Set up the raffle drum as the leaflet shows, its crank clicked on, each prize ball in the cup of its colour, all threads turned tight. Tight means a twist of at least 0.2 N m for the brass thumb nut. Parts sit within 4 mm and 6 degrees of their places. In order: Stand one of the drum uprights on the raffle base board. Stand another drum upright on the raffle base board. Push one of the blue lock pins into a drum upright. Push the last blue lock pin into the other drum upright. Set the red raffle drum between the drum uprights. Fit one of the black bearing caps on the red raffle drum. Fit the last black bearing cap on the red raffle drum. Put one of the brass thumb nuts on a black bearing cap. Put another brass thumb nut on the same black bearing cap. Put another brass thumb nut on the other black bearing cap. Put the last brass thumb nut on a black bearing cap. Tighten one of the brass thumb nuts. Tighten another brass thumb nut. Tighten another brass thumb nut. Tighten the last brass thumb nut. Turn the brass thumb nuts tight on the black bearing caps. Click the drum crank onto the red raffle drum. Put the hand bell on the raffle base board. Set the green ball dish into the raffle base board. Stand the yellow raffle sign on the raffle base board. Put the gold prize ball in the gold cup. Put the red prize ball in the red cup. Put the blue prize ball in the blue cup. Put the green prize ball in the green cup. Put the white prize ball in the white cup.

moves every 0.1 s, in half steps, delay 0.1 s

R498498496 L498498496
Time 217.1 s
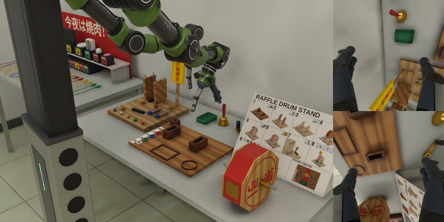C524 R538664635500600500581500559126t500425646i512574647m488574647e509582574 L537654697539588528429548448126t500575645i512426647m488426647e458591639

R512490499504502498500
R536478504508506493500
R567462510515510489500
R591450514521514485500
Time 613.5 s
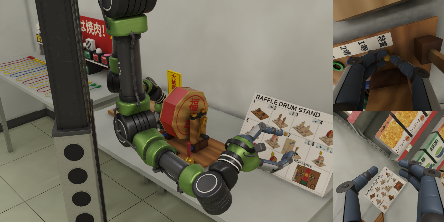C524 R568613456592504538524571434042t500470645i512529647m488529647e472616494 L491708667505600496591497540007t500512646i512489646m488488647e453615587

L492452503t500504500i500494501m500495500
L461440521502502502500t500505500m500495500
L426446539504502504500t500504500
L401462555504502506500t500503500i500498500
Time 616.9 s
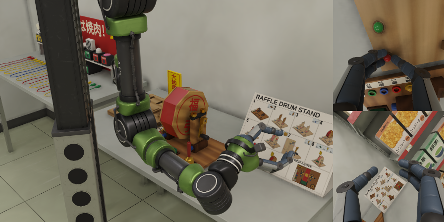C524 R567613456592504538524571434042t500470645i512529647m488529647e472616494 L462707683500600500592500540009t500514645i512489647m488486647e458616598

Lt500493498i500503498m500506498
hold
L500502500
Lt500495498i500504498
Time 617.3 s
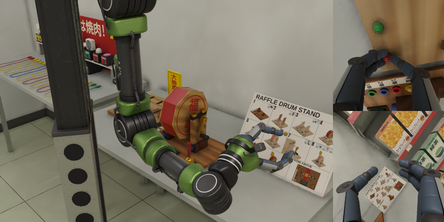C524 R567613456592504538524571434042t500470645i512529647m488529647e472616494 L462708683500600500592500540007t500512645i512489646m488487646e458616598

Lm500506498
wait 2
L500500500
L500498500
L500496500
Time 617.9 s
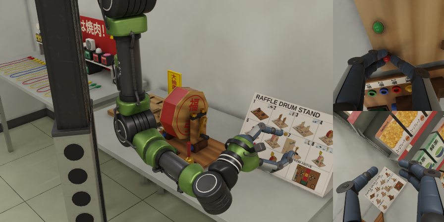C524 R567613456592504538524571434042t500470645i512529647m488529647e472616494 L462708683500600500592500540006t500512645i512489646m488487646e458616598

L500494500t500497499i500504499m500505499
L500488500t500498499i500503499m500504499
L500480498
L505472492500504498500
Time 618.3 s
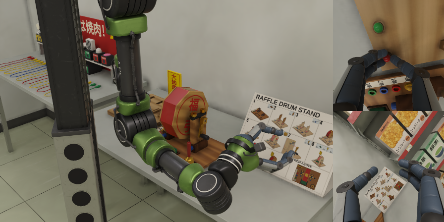C524 R567612456592504538524571434042t500470645i512529647m488529647e472616494 L462706683500600500592500540006t500512645i512489646m488487647e458616598

L517468479498512498500
L535470458496520498500
L558476432496530496500
L572486411496534494500
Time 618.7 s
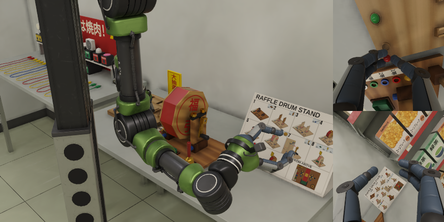C524 R567612456592504538524571434042t500470645i512529647m488529647e472616494 L466702679500600499594500534006t500512645i512490646m488488647e458616594

L580496405495538492500
L572510411495536492500t500496499m500505498
L560524430495530492500
L541534453498522494500t500495499i500503499m500506498
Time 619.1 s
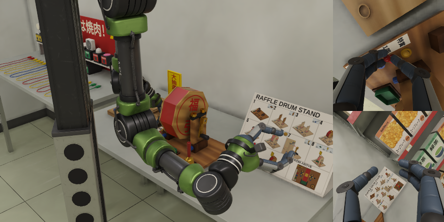C524 R568613456592504538524571434042t500470645i512529647m488529647e472616494 L479701664503600496599497513006t500512645i512490646m488488647e457615584

L523540476t500496499m500505498
L509534489t500497499i500502499m500504498
L502522498
hold
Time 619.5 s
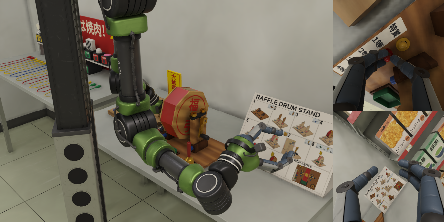C524 R568613456592504538524571434042t500470645i512529647m488529647e472616494 L483707659505600495600496506006t500512645i512490646m488488646e455614584

Li500501500m500504499
Lt500496498
Lt500495498i500501500m500505499
L498500500i500502500m500505498
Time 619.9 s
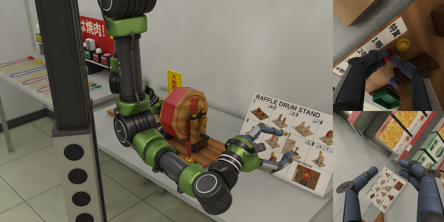C524 R567613456592504538524571434042t500470645i512529647m488529647e472616494 L483708659505600495600495506006t500512645i512490645m488488646e455614584

hold
hold
hold
hold
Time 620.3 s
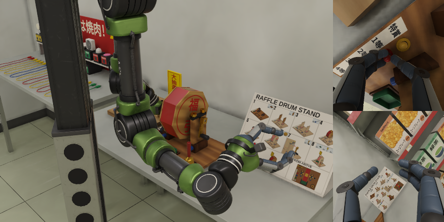C524 R568613456592504538524571434042t500470645i512529647m488529647e472616494 L483708659505600495600495506006t500512645i512491646m488488646e455614584

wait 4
Lt500498499i500501500m500503499
L500502500t500501500i500499500m500499500
Lt500502500i500498500m500498500
L498498502t500503500i500497500m500497500
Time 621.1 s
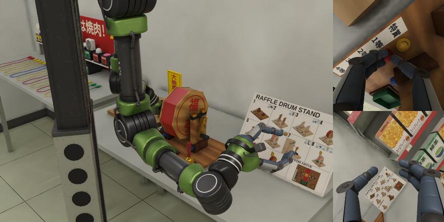C524 R568613456592504538524571434042t500470645i512529647m488529647e472616494 L483708659505600495600495506007t500513645i512491646m488488646e455614584

L498476502t500503500i500495500m500496500
L494452506500496500500t500504500i500492501m500494500
L477446524500484502500m500496500
L459456541500470504500t500503500
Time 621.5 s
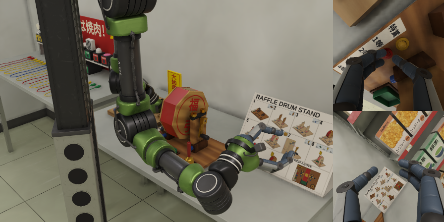C524 R568613456592504538524571434042t500470645i512529647m488529647e472616494 L483705660505600495600495507015t500517645i512486646m488484646e455614583

L444472560500458506500
L437482572500452506500
L433488581500450506500
L431492585500450506500
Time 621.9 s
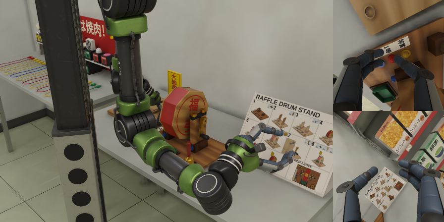C524 R568613456592504538524571434042t500470645i512529647m488529647e472616494 L476699668503600496596498527020t500520645i512482646m488482646e457615584

L430494589500450506500
L428496591500452506500
L424496591500452506500
L422496591502452504500
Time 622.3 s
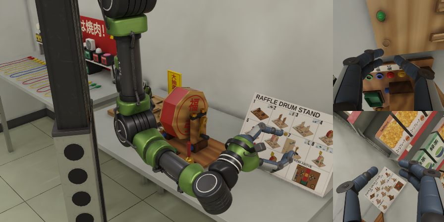C524 R568613456592504538524571434042t500470645i512529647m488529647e472616494 L464697682502600496585501553021t500520645i512482646m488482646e458616593

L420496591502450504500
L420498591502450502500
L420498589500450502500
L418498588500450502500
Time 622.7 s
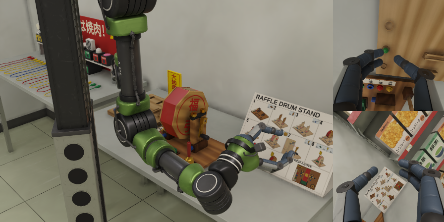C524 R567612456592504538524571434042t500470645i512529647m488529647e472616494 L451697697501600497567502574021t500520645i512482646m488482646e457616605

L415498586502450502500
L415500586502450502500
L419500581504452502500
L423502575502456502500
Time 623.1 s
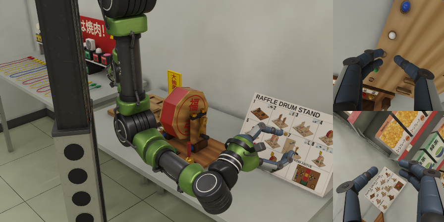C524 R567612456592504538524571434042t500470645i512529647m488529647e472616494 L437697712501600497543502590021t500520645i512482646m488482646e452615618

L432502563502462502500
L441504554502466502500
L455504541504474502500
L466502530502480502500
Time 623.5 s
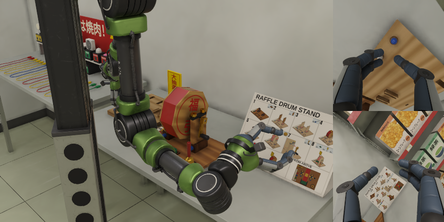C524 R567612457592504538524571434042t500470645i512529647m488529647e472616494 L425698723501600498520501598021t500520645i512482646m488482646e448612630

L479500515502488502500
hold
hold
hold
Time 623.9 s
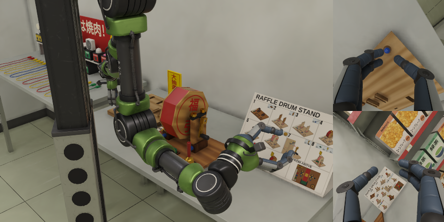C524 R567612457592504538524571434042t500470645i512529647m488529647e472616494 L421698727500600500511500599021t500520645i512482646m488482646e446610634

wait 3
L500500498
hold
hold
L500514498
L500530498
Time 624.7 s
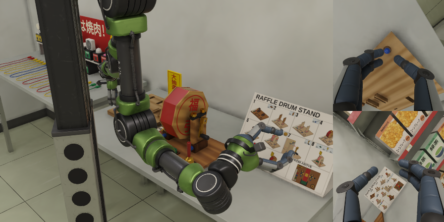C524 R567612457592504538524571434042t500470645i512529647m488529647e472616494 L421698727500600500511500599021t500520645i512482646m488482646e446610634

L500540498
L500542498
L500538496
L500528498
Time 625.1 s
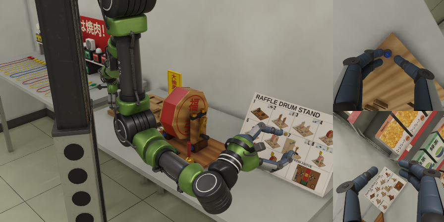C524 R567612457592504538524571434042t500470645i512529647m488529647e472616494 L421705727500600500511500599021t500520645i512482646m488482646e445609637

L498516498
hold
hold
hold
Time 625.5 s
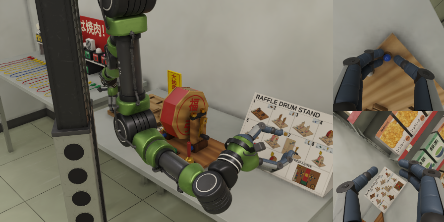C524 R567612457592504538524571434042t500470645i512529647m488529647e472616494 L421708727500600500511500599020t500519645i512482646m488482646e444608639

hold
Lt500497500i500503500m500503500
L500502498t500496500i500504500m500504500
hold
Lt500496500i500504500m500504500
Lt500496500i500504500m500504500
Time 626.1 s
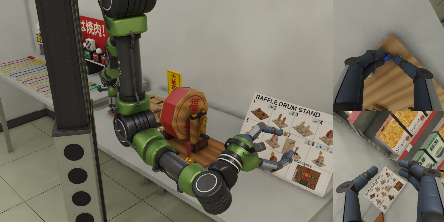C524 R567612457592504538524571434042t500470645i512529647m488529647e472616494 L421708727500600500511500599014t500517645i512486646m488485646e444608639

Li500504500m500504500
Lt500496500i500505500m500499500
Lt500501500i500505500m500499500
Li500505500
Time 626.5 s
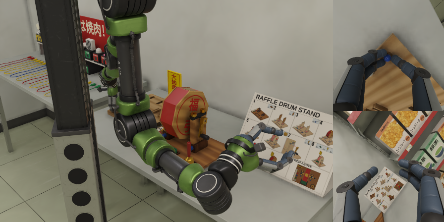C524 R567613456592504538524571434042t500470645i512529647m488529647e472616494 L421708726500600500511500599009t500514645i512488647m488487646e444608639

L500504500t500499500i500502500m500501500
Lt500494498i500504498m500504499
hold
Lm500504499
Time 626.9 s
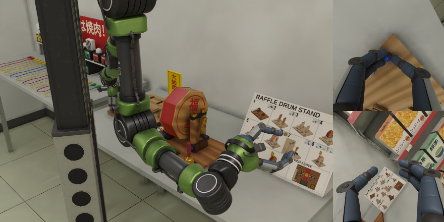C524 R567613456592504538524571434042t500470645i512529647m488529647e472616494 L421708726500600500511500599008t500513645i512489647m488487646e444608639

Lt500496498i500505498
Lm500505498
Lt500496499i500506498
hold
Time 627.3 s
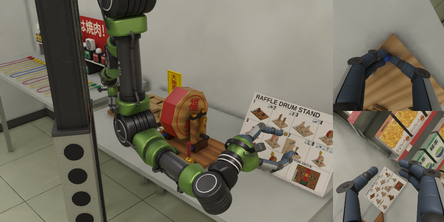C524 R567613456592504538524571434042t500470645i512529647m488529647e472616494 L421708726500600500511500599006t500512644i512489646m488488646e444608639

L500502500
hold
L500500500
L500498500
L500496500
L500492500
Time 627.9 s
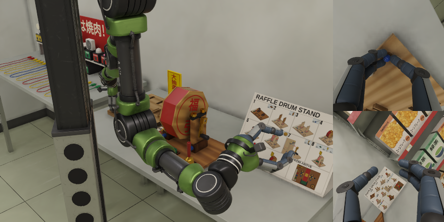C524 R567612456592504538524571434042t500470645i512529647m488529647e472616494 L421708726500600500511500599006t500512644i512489646m488488646e444608639

L500484500
L502474498500502500500t500498500i500505499m500503499
L507462491500506500500t500498499i500505498
L515454483498514500500i500502499
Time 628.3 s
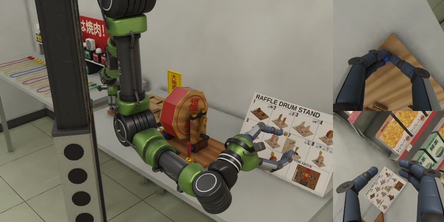C524 R567612457592504538524571434042t500470645i512529647m488529647e472616494 L421706727500600500512500599006t500512645i512490646m488488646e444609638

L526452466498526498500t500497499i500502499
L539458449496538498500
L552468432496544496500t500496499i500503499m500504499
L559478422496548496500
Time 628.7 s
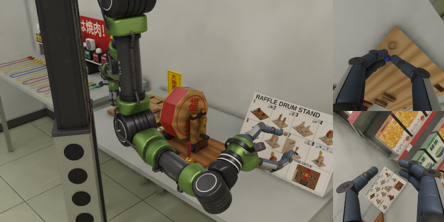C524 R567612457592504538524571434042t500470645i512529647m488529647e472616494 L425698722500600499524501597006t500513645i512490646m488488646e447612630

L564486414498550496500t500495498i500504499m500505498
L568492405500550496500
L572496401500550496500
L573500395500550496500
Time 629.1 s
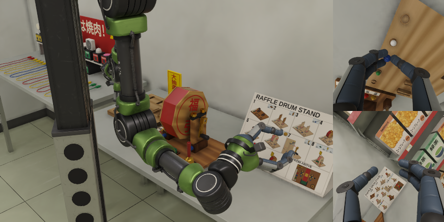C524 R567612457592504538524571434042t500470645i512529647m488529647e472616494 L435695709501600497550502587006t500512645i512490646m488488646e452615617

L573502393500550496500
L575504391500550496500
L575506391500550496500
L573508393500550496500
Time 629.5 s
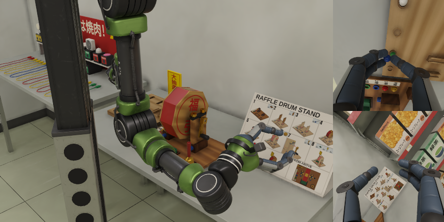C524 R567612456592504538524571434042t500470645i512529647m488529647e472616494 L448696691502600497572501569006t500512645i512490646m488488646e457616601

L571510395500550496500
L568510399500550496500
L566512401500550496500t500497499i500502499m500503499
L564514406500550496500
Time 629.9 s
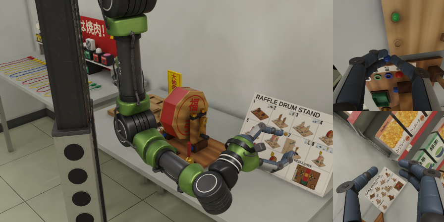C524 R568613456592504538524571434042t500470645i512529647m488529647e472616494 L460697674502600497589500545006t500512645i512490646m488488646e460615588

L560518410500548494500
L555520418498544494500
L546528433498536494500
L535536450498528494500
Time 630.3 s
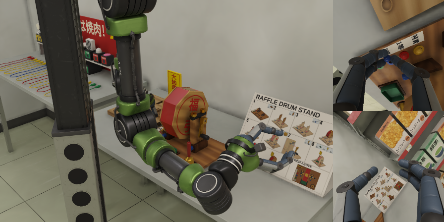C524 R568613456592504538524571434042t500470645i512529647m488529647e472616494 L471700659503600496598497519006t500512645i512490646m488488646e460613578

L520542469500518496500
L509540485
L502528496
hold
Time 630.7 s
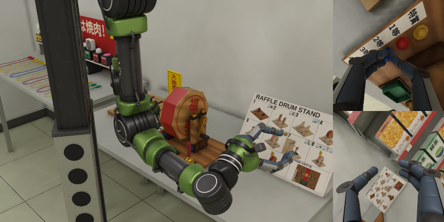C524 R568613456592504538524571434042t500470645i512529647m488529647e472616494 L476706652505600495600495506006t500512645i512490646m488488646e458613577

hold
hold
hold
Lt500499500i500501500m500501500
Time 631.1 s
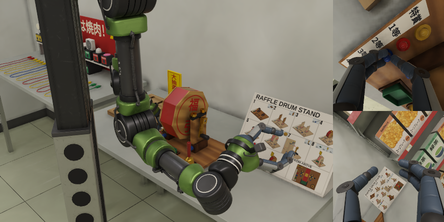C524 R567613456592504538524571434042t500470645i512529647m488529647e472616494 L476707652505600495600495506006t500512645i512490646m488488646e458613578

Lt500501500i500499500m500499500
L498498500t500502500i500497500m500498500
L498480500t500503500i500496500m500496500
L496458506498500500500t500504500i500494501m500495500
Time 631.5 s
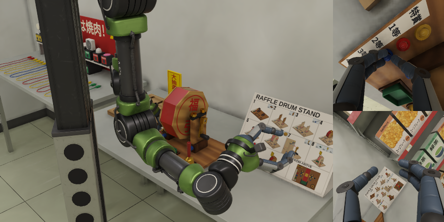C524 R568613456592504538524571434042t500470645i512529647m488529647e472616494 L476707652505600495600495506009t500514645i512489646m488487646e458613578

L482450531496498502500t500504500i500494500
L466456562494498502500t500503500i500495500
L454468589496498504500t500502500
L445478606498502506500
